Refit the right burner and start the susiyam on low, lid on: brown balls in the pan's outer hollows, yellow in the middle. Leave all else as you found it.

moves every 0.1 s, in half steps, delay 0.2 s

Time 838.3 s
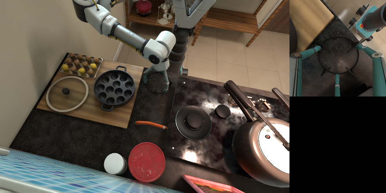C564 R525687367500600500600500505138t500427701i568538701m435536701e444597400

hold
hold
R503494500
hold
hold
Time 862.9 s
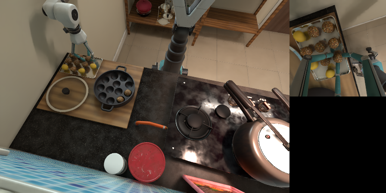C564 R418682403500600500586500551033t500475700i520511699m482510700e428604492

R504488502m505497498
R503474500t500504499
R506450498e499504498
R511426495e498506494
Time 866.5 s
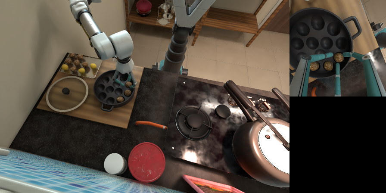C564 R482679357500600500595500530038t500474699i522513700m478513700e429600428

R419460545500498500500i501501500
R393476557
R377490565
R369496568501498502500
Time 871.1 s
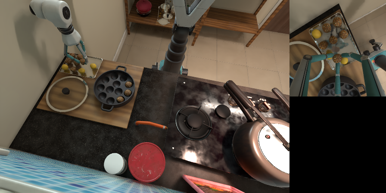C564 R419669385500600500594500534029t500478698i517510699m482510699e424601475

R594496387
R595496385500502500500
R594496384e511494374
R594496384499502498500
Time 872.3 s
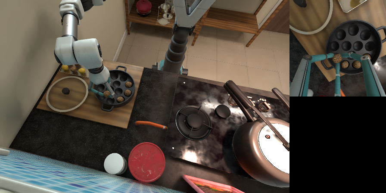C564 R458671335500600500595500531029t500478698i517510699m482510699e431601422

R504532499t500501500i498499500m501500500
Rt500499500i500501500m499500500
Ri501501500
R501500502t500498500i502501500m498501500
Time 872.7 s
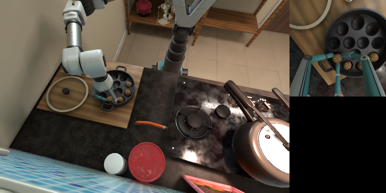C564 R460679333501600500595499531031t500477699i518510700m482511699e433604418

hold
Ri502502500
Ri502502500m498501500
hold
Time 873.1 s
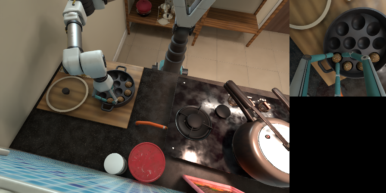C564 R460680333501600500595499531035t500475699i521512700m480511699e433604418

R502488503t500499501i501501500
R502474503i501500500m499501500
R494458509500504500500i501500500
R481446521500510500500
R457448540500520503500t500496500i503502500m497502500
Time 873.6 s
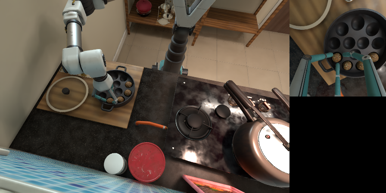C564 R460678333501600500595499531039t500474700i522513700m478513699e433604419

R433462560500530503500i503502500e472484564
R412480577500538503500
R401492585501544502500
R396496589501546502500
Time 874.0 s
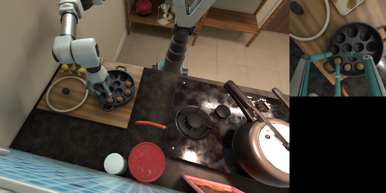C564 R452671339499600500598501520045t500471700i525514700m475514699e430601424

R396498589502548503500
R396498589501548504500
R397496590501546504500
R397496590501546504500
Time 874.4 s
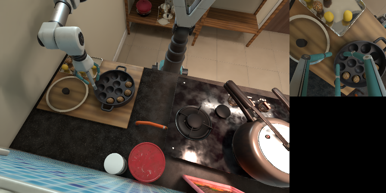C564 R435670353499600500600501494046t500470700i525515700m475515699e425601440

R397496590500546503500
R399498589500546503500
R399498586498546504500
R408498581499542506500
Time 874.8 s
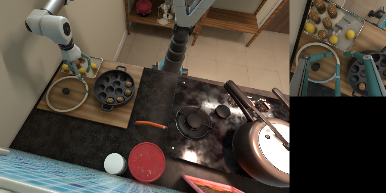C564 R418670368497600501595503468046t500470700i525515700m475515699e423601455

R421500568501536504500
R441506552500526503500
R464514533501516502500
R483516517
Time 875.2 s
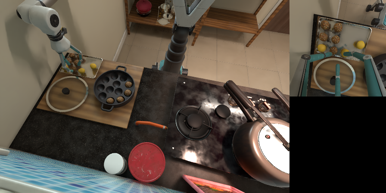C564 R402671381495600501584505446046t500470700i525515700m475515699e423601468

hold
hold
hold
R504498502
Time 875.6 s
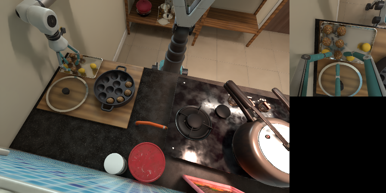C564 R399673383495600502582505443046t500470700i525515700m475515699e423601470

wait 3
R506496501499500506500
R509498499501498512500
R517500496503494522500
R521500492508490531500
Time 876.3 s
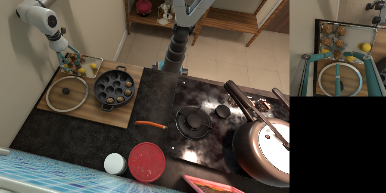C564 R400674383494600502582506443046t500470700i525515700m475515699e423601470

R523500491508490536500
R523500491509490533500
R518500494507492527500
R515500497506494518500
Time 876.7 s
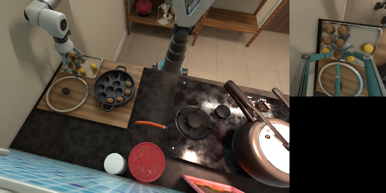C564 R401674382480598504583519447046t500470700i525515700m475515699e423601468

R509498499504498512500
hold
hold
hold
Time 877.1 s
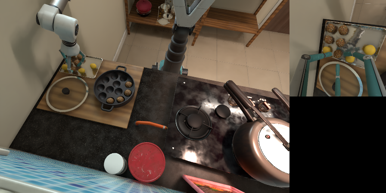C564 R402674381467594507581532451046t500470700i525515700m475515699e423601466

hold
R498496504498500494500
R495496506496500488500
R489494508495500476500
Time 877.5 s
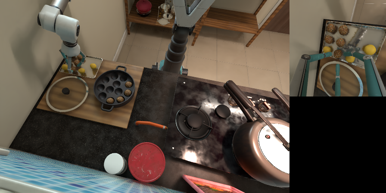C564 R402674381466594507581533451046t500470700i525515700m475515699e423601465

R483494510492498469500
R480492510492498464500
R480492510493500466500
R486492508493500473500
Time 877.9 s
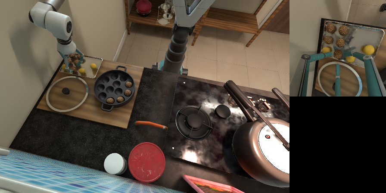C564 R401674382479598504585521451046t500470700i525515700m475515699e423601468

R492494506496500481500
R495496503
hold
R501498502499500498500
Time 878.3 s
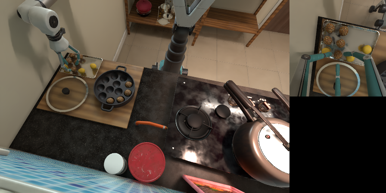C564 R399674383494600501587505450046t500470700i525515700m475515699e423601470

hold
hold
hold
R506496501500502503500
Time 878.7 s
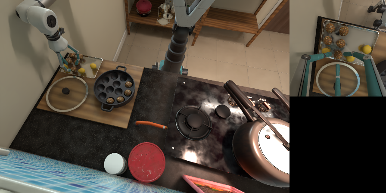C564 R399674383495600501587505450046t500470700i525515700m475515699e423601470

R507498500500508507500
R510498497502514513500
R514500495503520518500
R515502494502522520500
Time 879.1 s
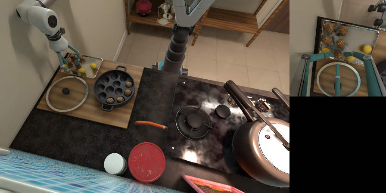C564 R399674383493600501585506448046t500470700i525515700m475515699e423601470

R514506495501520519500
R509518499502516516500
R501530502501510512500
R498536504
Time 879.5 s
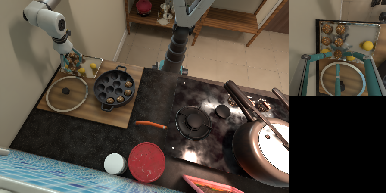C564 R401675382483599503578515439046t500470700i525515700m475515699e423601469

R495532503500502503500t500503500i497498500m502499500
R498520504t500506500i495497500m504498500
R500510503t500506500m504498500
Rt500506500i495497500m504498500
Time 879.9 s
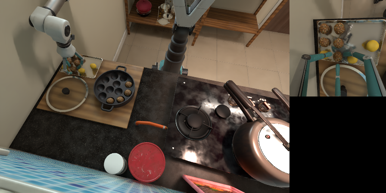C564 R400680382479598505575519437043t500472700i524514700m476514699e423601468

Rt500506500i495497500m504497500
R503498500t500501500i499500500m504497500
R503498500m504498500
Rm504498500
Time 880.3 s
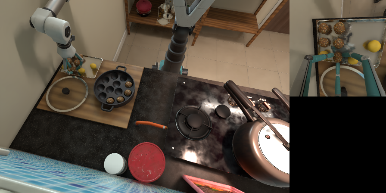C564 R399681382480598504575519437032t500478700i520512700m481511699e423601468

Rm504498500
Rt500503499i497498499m502499499
Rt500508497i491495497m506496497
R504488502t500507498i493495498m505497498
R508472501t500505499i494496498
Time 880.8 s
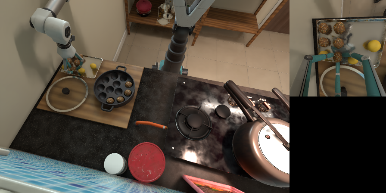C564 R399681382480598504575519437030t500477700i520512700m484509700e423602468

R517448496
R528424487499498498500t500504499
R550422470499494496500
R572438446501490492500
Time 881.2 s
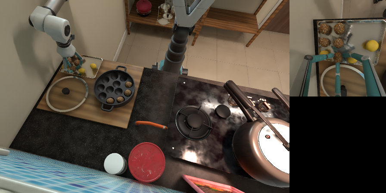C564 R400678382480598504575519437028t500479699i519512699m484509699e423601468

R591464425502484489500
R603482410501482487500
R609492405500480486500
R612494406500480486500
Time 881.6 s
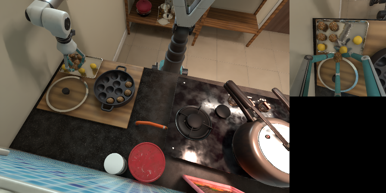C564 R412668373484599503580515441028t500479699i518512699m484509699e423601458

R612496403500480486500
R612498403500478486500e520504400
R608502406497480485500
R602506412497480485500
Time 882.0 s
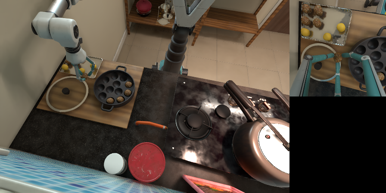C564 R430668357491600502587509451028t500479699i518511699m484509699e425603441

R584522428496484488500
R560546450
R536558472498494497500
R519554489
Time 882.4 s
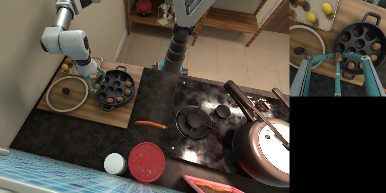C564 R444669344498600501591502459028t500479699i518511699m484509699e428603430

R508540497499498498500t500502499i498499499m503499499
R503522500t500500501i500501500m500500501
R501510502t500499500i501500500m499500500
Rt500498500i501500500m498501500
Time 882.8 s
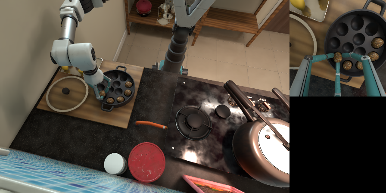C564 R449679340500600500592500462028t500479699i519512699m484509699e430607427

Rt500498499i502501500m498501499
Rt500497500i503501500m498501500
Rt500498500i501501500m498501500
Ri501500500m497502500
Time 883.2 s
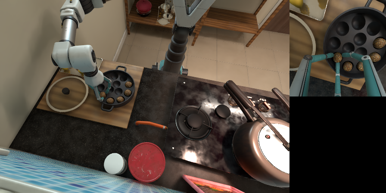C564 R449680340500600500593500462032t500477699i520512699m482510699e430607427

Rt500499500m497502500
hold
hold
hold
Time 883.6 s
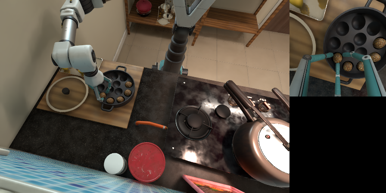C564 R449680340500600500593500462038t500475699i522513699m478512699e430607427

R502480503
R501464504t500497500i503502500m497502500
R488446518500502500500t500496500i504502500m496502500
R472442537501504502500
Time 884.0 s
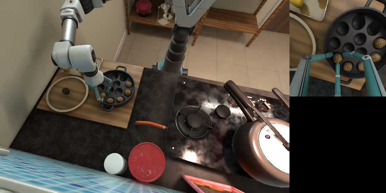C564 R449679340500600500593500462039t500474699i522513699m478513699e429607427

R449456566500508503500
R431472589500510503500
R417488604500512503500
R411494610502512503500
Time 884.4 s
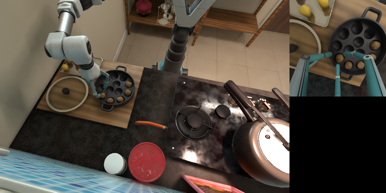C564 R445672344500600500592500460047t500470699i526515699m474515699e428605432

R410496611502512503500
R410498611501512504500
R409498614501512504500
R408498612501514504500
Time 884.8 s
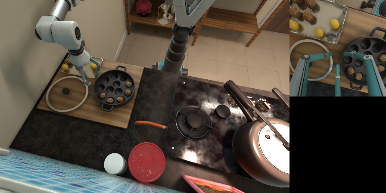C564 R429670363498600500589502454047t500470699i526515699m474515699e423602454

R410496611501514504500
R413496606500512503500
R424498596500510503500
R436500580501508502500e508496563
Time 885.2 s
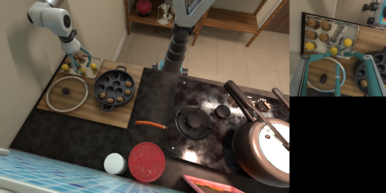C564 R415670379496600500585504448047t500470699i526515699m474515699e423601468

R458510555501506502500
R476518532501504502500
R492518516
hold
